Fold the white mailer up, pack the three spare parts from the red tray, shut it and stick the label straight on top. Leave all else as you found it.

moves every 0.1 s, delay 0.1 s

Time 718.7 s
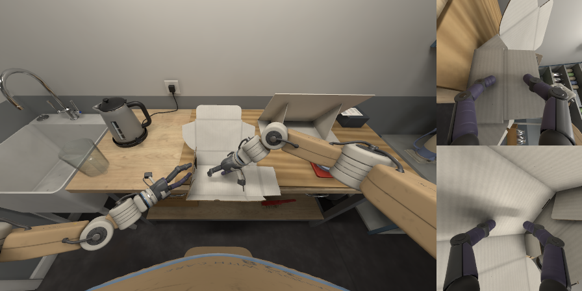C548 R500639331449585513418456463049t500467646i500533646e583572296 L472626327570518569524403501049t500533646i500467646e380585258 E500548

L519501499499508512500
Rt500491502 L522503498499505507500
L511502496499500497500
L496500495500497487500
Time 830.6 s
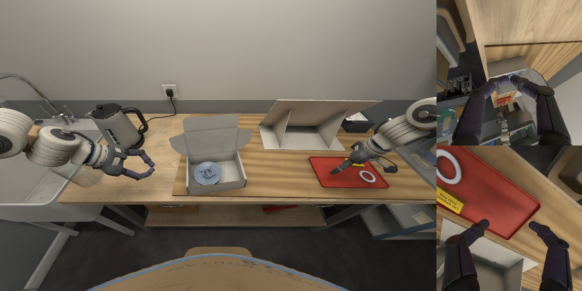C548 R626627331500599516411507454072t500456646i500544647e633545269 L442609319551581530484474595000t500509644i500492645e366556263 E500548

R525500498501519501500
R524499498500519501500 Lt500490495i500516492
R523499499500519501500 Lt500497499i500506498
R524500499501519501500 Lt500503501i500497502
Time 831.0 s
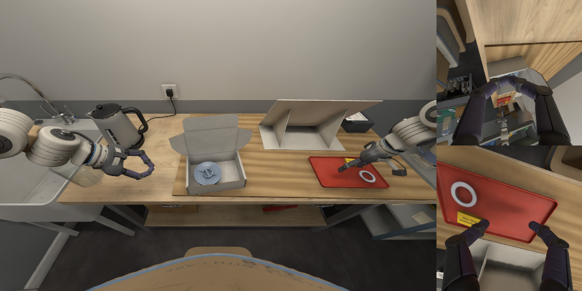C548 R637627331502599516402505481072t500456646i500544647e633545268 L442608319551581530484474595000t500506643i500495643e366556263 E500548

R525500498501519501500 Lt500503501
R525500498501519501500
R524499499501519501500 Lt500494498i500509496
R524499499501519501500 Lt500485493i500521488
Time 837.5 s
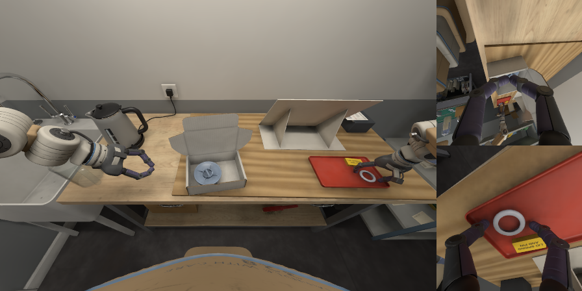C548 R664642331508599515413500550072t500455646i500544646e619556283 L442608319551581530484474595001t500510644i500492645e366556263 E500548

Lt500490495i500514492
Lt500481490i500526484
Lt500481490i500525484
Lt500489494i500516491
Lt500496498i500507497
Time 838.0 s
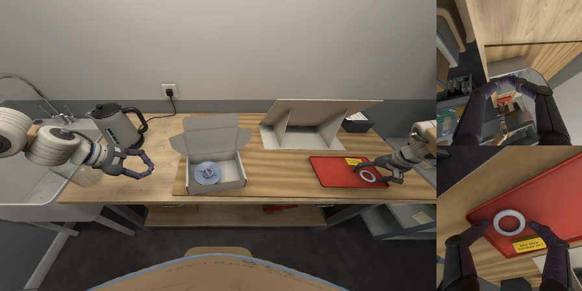C548 R664642331508599515413500550072t500455646i500544646e619556283 L442608319551581530484474595000t500506643i500495643e366556263 E500548

Lt500503501i500497502
Lt500503501i500496502
hold
Lt500496498i500506497
Rt500511500i500488500 Lt500486494i500520490
Lt500479489i500529481
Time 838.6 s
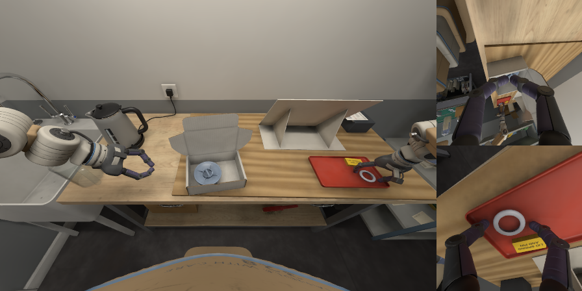C548 R664642331508599515413500550072t500456646i500544646e619556283 L442608319551581530484474595000t500507643i500494644e366556263 E500548

Rt500501500i500497500 Lt500484492i500523486
Rt500505499i500492499 Lt500491496i500514493
Rt500505499i500492499 Lt500498499i500505498
Lt500504501i500497501
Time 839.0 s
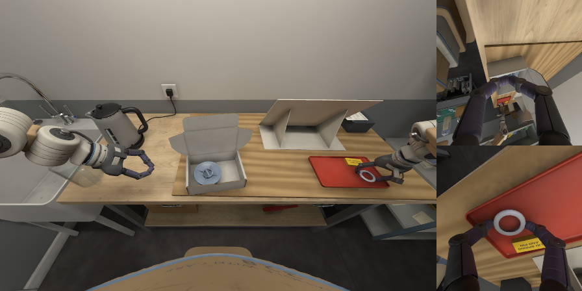C548 R664642331508599515413500550053t500465646i500534646e619556283 L442608319551581530484474595000t500506643i500495644e366556263 E500548

Rt500505499i500494499
Rt500505499i500494499 Li500498501
Rt500505500 Lt500496499i500506498
Rt500503500i500496500 Lt500487494i500519490
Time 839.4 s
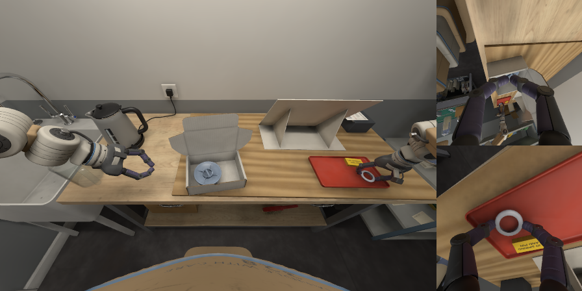C548 R664642331508599515413500550044t500469645i500529646e619556283 L442608319551581530484474595000t500509644i500492645e366556263 E500548

Ri500498500 Lt500479489i500529482
Lt500484492i500523486
Rt500501500 Lt500491496i500514493
R498491497i500500501 Lt500499499i500504498
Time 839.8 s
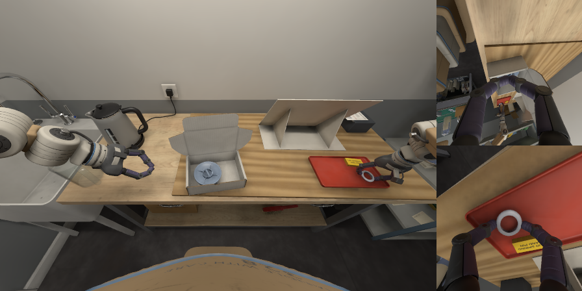C548 R664642331509599515413500550042t500470646i500528646e619556283 L442608319551581530484474595000t500505643i500495644e366556263 E500548

R498479497e510483495 Lt500503501i500498501
R493472497500499500500e521475485 Li500498501
R485468498500496500500t500500501
R472473498500490500500 Lt500497498i500505498
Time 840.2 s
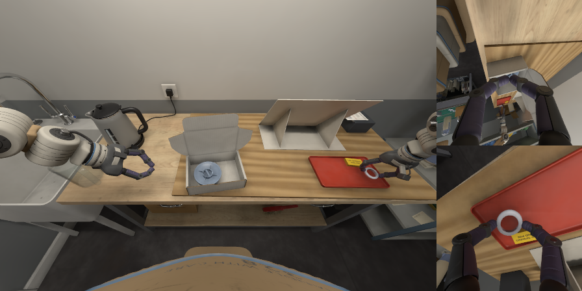C548 R663634331509598515413500549043t500470646i500530647e624549280 L442608319551581530484474595000t500509644i500493645e366555262 E500548

R457483499500485500500 Lt500488494i500518490
R447490500500482500500 Lt500480489i500528482
R443492501500481501500t500501499 Lt500484491i500523485
R443492501500482501500 Lt500492495i500514492
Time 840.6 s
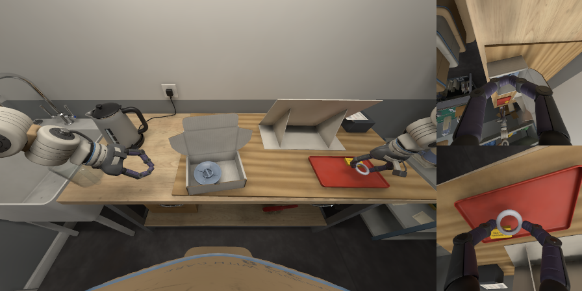C548 R642626331506598518403501526044t500470647i500530647e633543268 L442608319551581530484474595000t500505643i500495644e366556263 E500548

R442492500499482501500 Lt500499499i500504498
R442491501499482501500 Lt500504501i500497501
R443491501499482502500e492494514 Li500496501
R443491500500483502500 Li500497501
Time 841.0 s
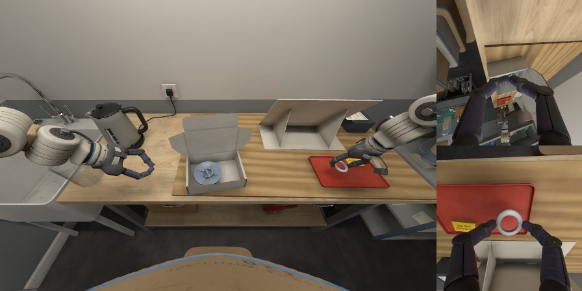C548 R621623332502598518400501503044t500470646i500530647e633543269 L442608319550581530484474595000t500509643i500493644e366555263 E500548

R445490500500483501500e489492519 Lt500492497i500511495
R446490500499483501500e485491522 Lt500483492i500524487
R445490501499483501500i500499499e481488524 Lt500481489i500527482
R445491501500483500500e477490525 Lt500488494i500518490
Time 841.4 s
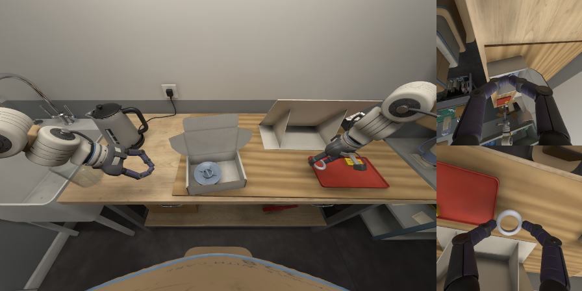C548 R595620333496598517403500475044t500470646i500530647e626539278 L442609319551581530484474595000t500506643i500495644e366556263 E500548

R446490501500483500500e477487524 Lt500495498i500509496
R445490500500482501500e472487525 Lt500502501i500499501
R446490501500482501500e469490525 Lt500504501i500497502
R447493501500482501500i500499500e469494523 Li500497501
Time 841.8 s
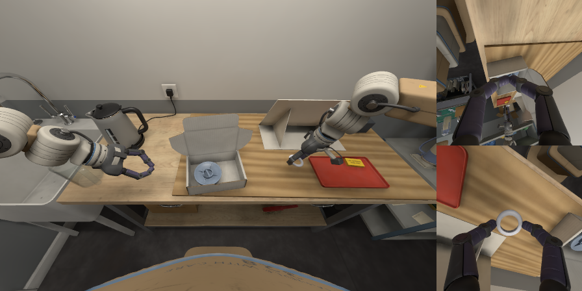C548 R575617333492598516411500454044t500470646i500530646e619534286 L442608319551581530484474595000t500508644i500494645e367556263 E500548

R446493501500482501500 Lt500498499i500504498
R448493500500482500500 Lt500487494i500517490
R448494500500481500500 Lt500479489i500528482
R450497500500481501500 Lt500484491i500523486
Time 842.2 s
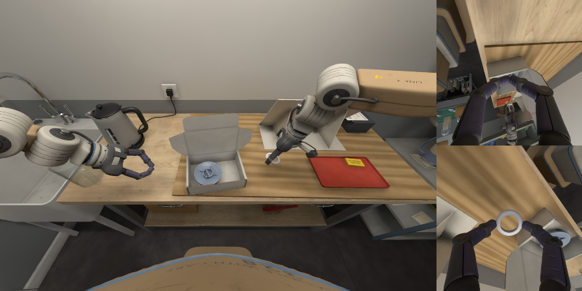C548 R549614334488599512430500429044t500470646i500530646e600531297 L442608319551581530484474595000t500506643i500495643e367556262 E500548

R452498501500481501500 Lt500492496i500514493
R456500500500481500500 Lt500499499i500504498
R459502500500480500500 Lt500504501i500497502
R463504500500481501500 Li500497502
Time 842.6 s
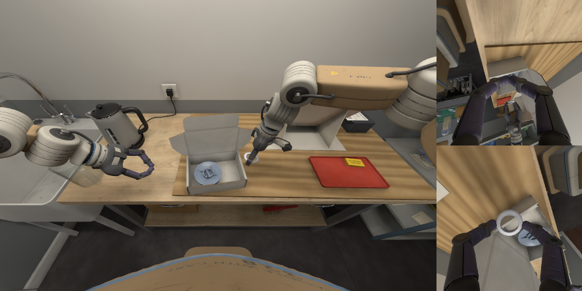C548 R531614335485599508450500414044t500470646i500530646e588531301 L442608319551581530484474595000t500507643i500494644e367556262 E500548

R466506500501481501500
R471508500501481501500 Lt500492497i500511495
R476510499500483501500 Lt500483492i500524486
R483508499500487500500 Lt500480489i500527481
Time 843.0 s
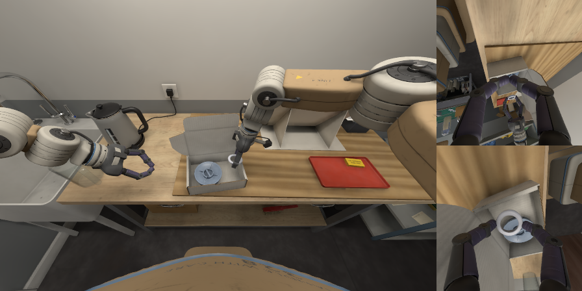C548 R516618335483598503479499402044t500470646i500530646e571533303 L442608319551581530484474595000t500506643i500495644e367556262 E500548

R491505499501492500500 Lt500488494i500519489
R497501499 Lt500495497i500509495
Lt500502500i500499500
Lt500504501i500497501
